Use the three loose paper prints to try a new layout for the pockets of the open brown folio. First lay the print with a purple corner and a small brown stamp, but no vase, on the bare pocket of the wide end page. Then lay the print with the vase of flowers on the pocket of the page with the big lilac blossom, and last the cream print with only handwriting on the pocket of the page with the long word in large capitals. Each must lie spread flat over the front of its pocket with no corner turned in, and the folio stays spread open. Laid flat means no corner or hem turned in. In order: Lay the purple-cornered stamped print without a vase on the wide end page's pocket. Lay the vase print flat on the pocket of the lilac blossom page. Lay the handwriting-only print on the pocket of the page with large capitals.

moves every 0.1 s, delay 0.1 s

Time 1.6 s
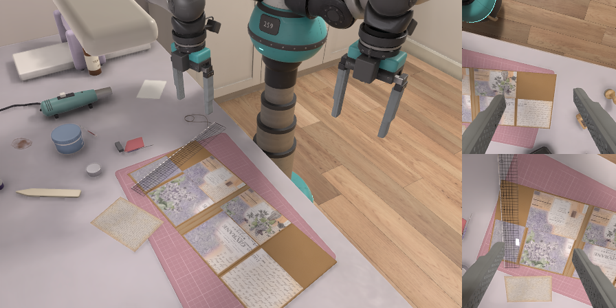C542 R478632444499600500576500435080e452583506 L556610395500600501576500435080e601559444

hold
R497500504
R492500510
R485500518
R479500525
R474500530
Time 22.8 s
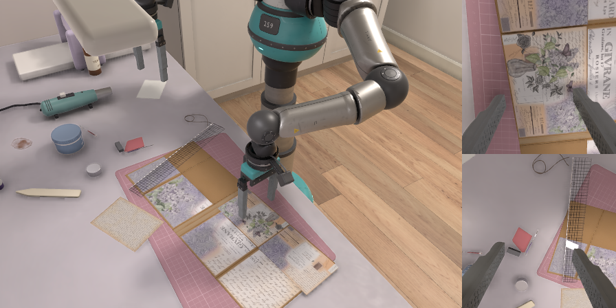C542 R448632478499600500576500435080e430587543 L513683409499600500421499438080e578612429

L499509499
L499507499
L500505499
L500503500
hold
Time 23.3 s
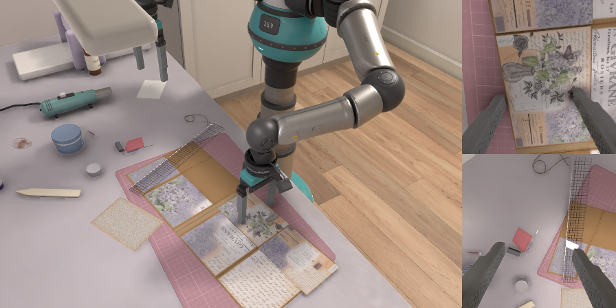C542 R448632478499600500576500435080e430587543 L513687408499600499421499438080e577614429

hold
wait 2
L501501500500500500484
L502501501
L503501503501500499477
L503501502
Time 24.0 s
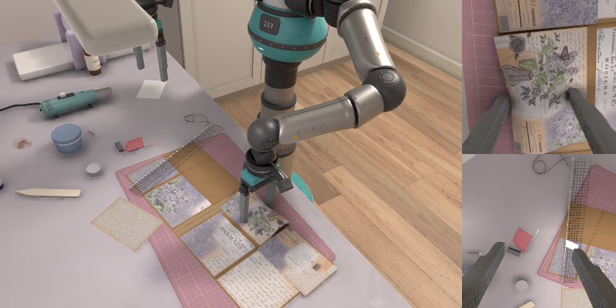C542 R448632479499600500576500435080e430587543 L514687409499600499421498438066e578614429

L501502501500500500500
L501502500
hold
L501502501500500500496
hold
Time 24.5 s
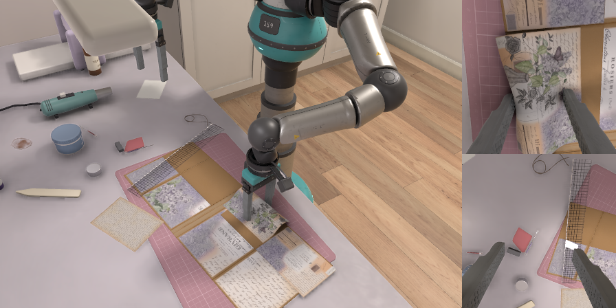C542 R448632479499600500576500435080e430587543 L514687409499600499421499438053e578614429

L500501500500500500497
L500500500
L499498499500500500496
L498495498
L497493497500500500497
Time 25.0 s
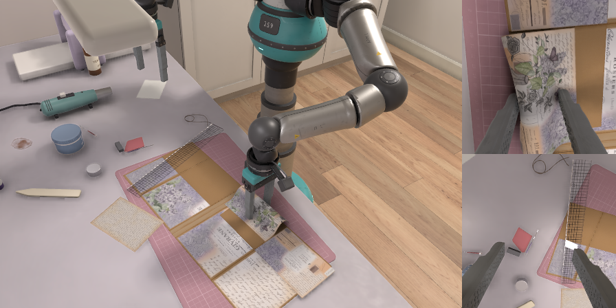C542 R448632478499600500576500435080e430587543 L514686409499600499421499438045e579614429

L495492496
L494491496500500500497
L494488495
L494485495
L496490497
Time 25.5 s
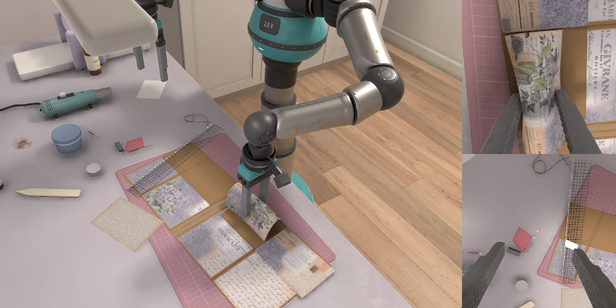C542 R448632478499600500576500435080e430587543 L511681407499600499422498438039e576612429

hold
L500499500
hold
hold
hold
L496498504
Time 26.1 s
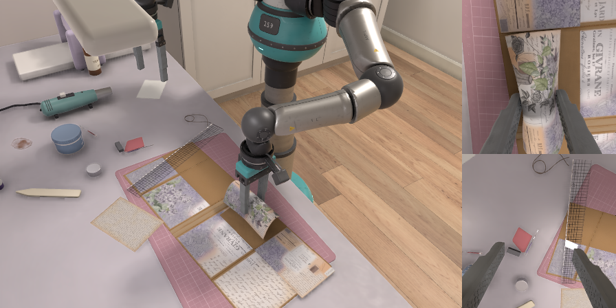C542 R448632478499600500576500435080e430587543 L511679406499600499421498438039e575611428

L490495509
L480491517501500499500
L471491524
L465493530501500499500e470499500
L463497532e468501502
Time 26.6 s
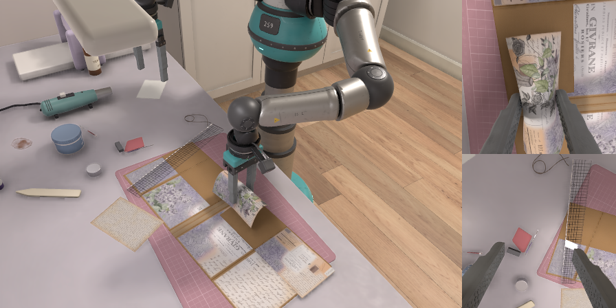C542 R448632478499600500576500435080e430587543 L502676413499600500422500438039e569611428

L463500532501500499500e465502504
L465504531
L471508526
L479513520
L488512512
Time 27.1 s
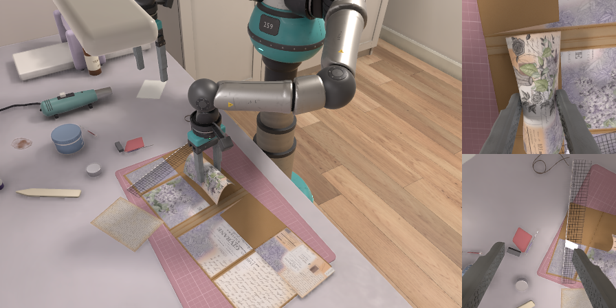C542 R448632479499600500576500435080e430587542 L483676430501600501421501438039e551613431

L496510505
L500506501500500500500
hold
hold
L504503502500500500506
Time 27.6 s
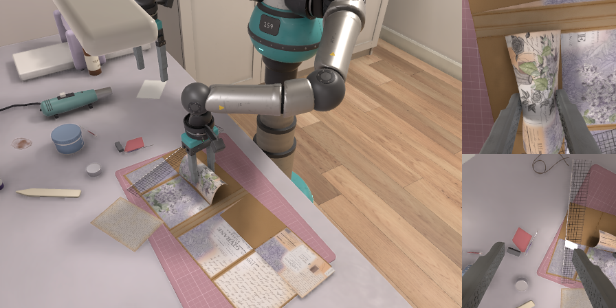C542 R448632478499600500576500435080e430587543 L480681433501600501421502438039e547615432

L509508505500501500510
L511511506
L509510507500500500504
L506508505
L504506503500500500505
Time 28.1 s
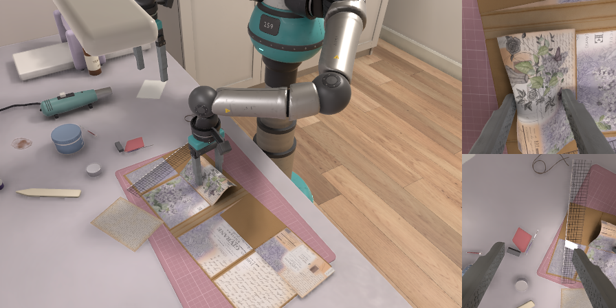C542 R448632478499600500576500435080e430587543 L484685436501600501421501439053e551617432

L503504503
L504502503500500500512
L505501503
L505500504500500500513
L504500503
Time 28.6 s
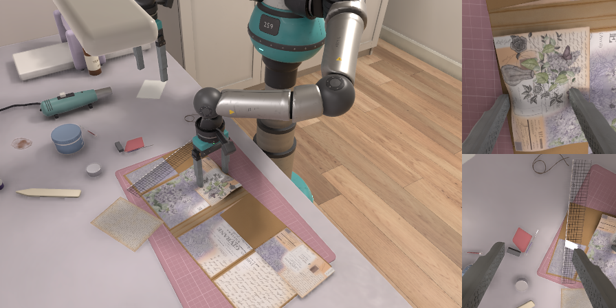C542 R448632478499600500576500435080e430587543 L487687438501600501421501439070e553618432

L503499502
L501497501
L500496501
L500497500
hold
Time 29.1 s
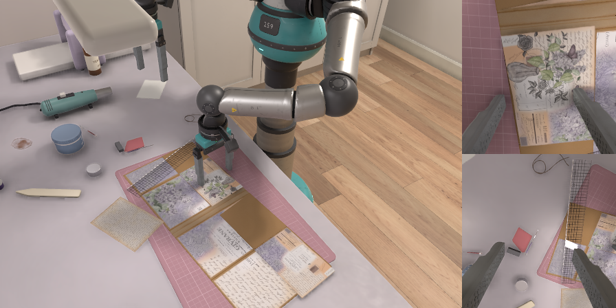C542 R448632478499600500576500435080e430587543 L488686439501600501421501439080e555618432

hold
hold
L499493500
L498486499501498501500
L491481492503489503500
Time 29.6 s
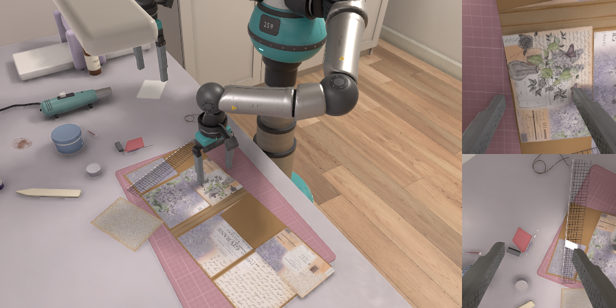C542 R448632478499600500576500435080e430587543 L488683439501600501421501438080e555617431

L484479484505480505500
L478485478506474507500
L474493476507470509500
L473498475506469511500
L474500475504469511500e498501501
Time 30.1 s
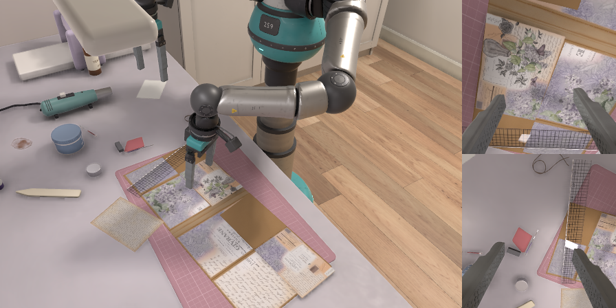C542 R448632478499600500576500435080e430587543 L477676428486599509456502410080e553616431

L474501474503468511500e498503502
L474500474501469512500e497505502
L474501475500469512500
L473500475498469512500
L473501475497468511500
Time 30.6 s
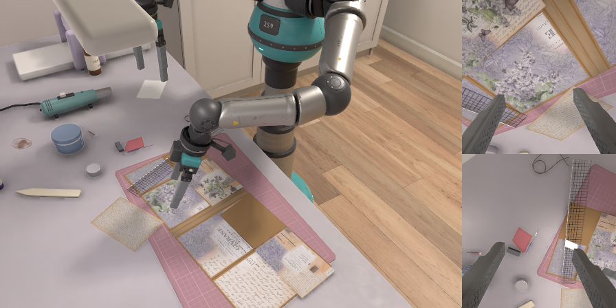C542 R448632478499600500576500435080e430587543 L462676414462593496514502401080e551618432

L474501475496468511500
L474501475495469511500
L475501475494469510500
L476503477493470508500
L478506480493473507500
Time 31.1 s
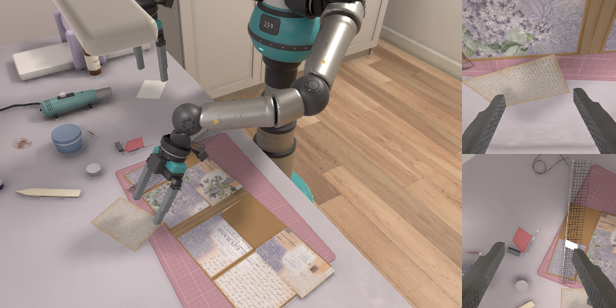C542 R448632478499600500576500435080e430587543 L448677401457582463567502426080e541622437

L485508486494482505500
L493509492496490502500
L498506496
hold
hold
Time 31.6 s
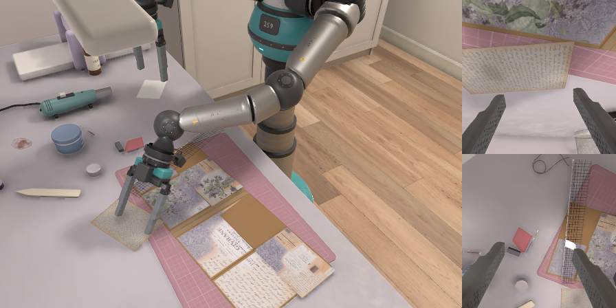C542 R448632478499600500576500435080e430587543 L442680395463577448583501444080e528623446

hold
L501503499500500499500
L500506499499500499500
L500508499499500498500
L500510498499500498500
L500509499
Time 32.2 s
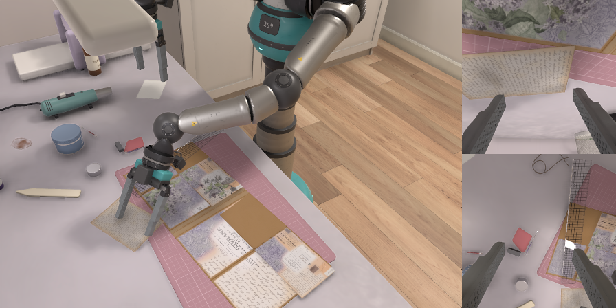C542 R448632478499600500576500435080e430587543 L442683395465577447583499444080e527624447

L500509500499500499500
L500506499
L499503500
hold
hold
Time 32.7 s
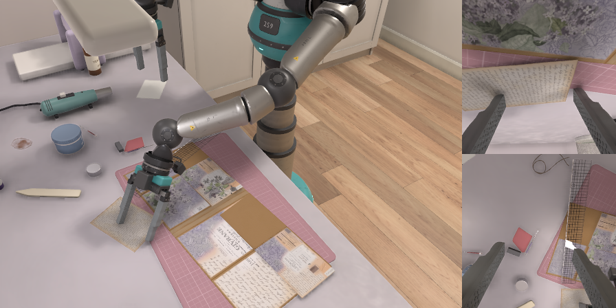C542 R448632479499600500576500435080e430587543 L442686395465577446583498444080e525624449

L501502500
L501503500501500500484
L502503499
L503503499501500500475
L500503500
L500503501
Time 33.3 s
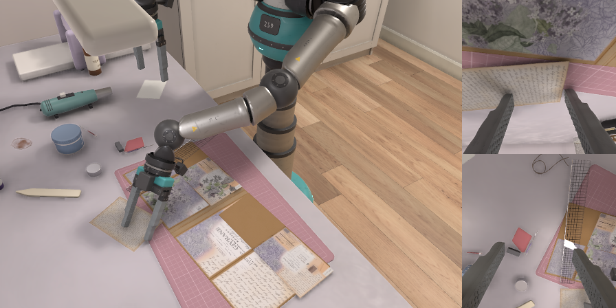C542 R448632478499600500576500435080e430587543 L443686394466577446583497444055e526625449

L498503502
L497502503501500501495
L495502504
L493500506501501500496
L491499507501501501497
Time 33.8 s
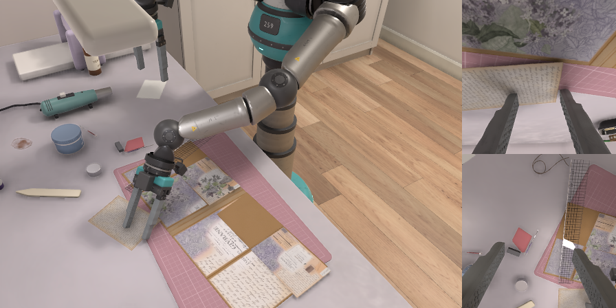C542 R448632479499600500576500435080e430587543 L443686394466577446583497444045e525625449

L491496506
L492493505
L491490506500500500496
L490487507
L489483508
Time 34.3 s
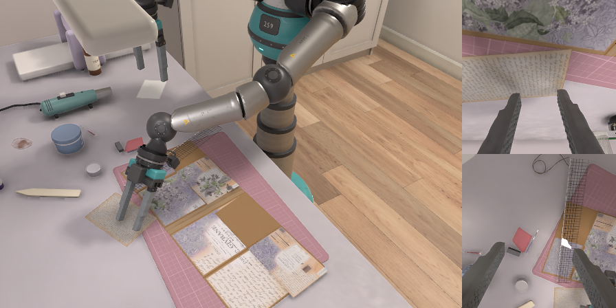C542 R448632478499600500576500435080e430587543 L438683398465577447582498443042e522623451

L488477509
L488473508
L490473506
L493475505
L497484502
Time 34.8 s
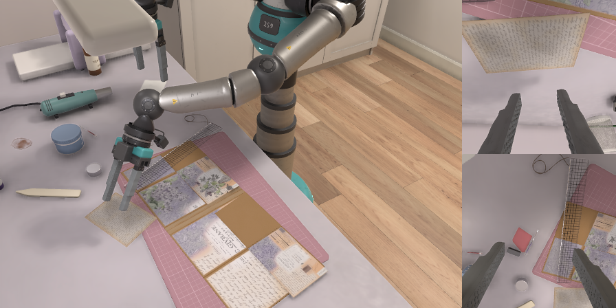C542 R448632478499600500576500435080e430587543 L432670402465577447582498443042e518617452

L500495500
hold
hold
L500501500
R500505500e500503501 L500506500e500501499
R500513500e500511501 L500513500e500509499
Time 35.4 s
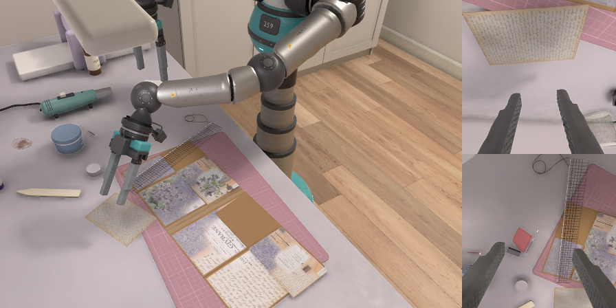C542 R448632478499600500576500435080e430587543 L431667402465577447582498443042e518616452

R500521500e500518501 L500520499e499517500
R500524500e500522500 L500524500e499522501
R499522500e500521500 L499522500e499521501
R500518500e500519500 L500518501e500520500
R500512500e500515500 L500512500e501516498
